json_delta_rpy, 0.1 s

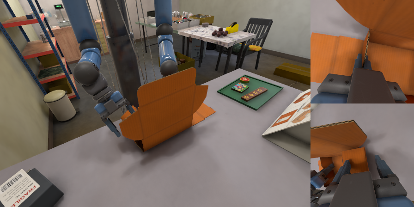R 504 -221 114, 47 27 -84, 0 -95 -30, 76. L 497 37 21, 47 0 -88, 1 -100 0, 6. Base. Camera 891 -288 495, -71 34 -61, 49 87 -9

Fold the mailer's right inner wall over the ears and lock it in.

{"right": {"position": {"x": 0.2, "y": 10.5, "z": -9.2}, "rotation": {"roll": 2.5, "pitch": 0.1, "yaw": 0.0}}, "left": {"grip": 0.04}}
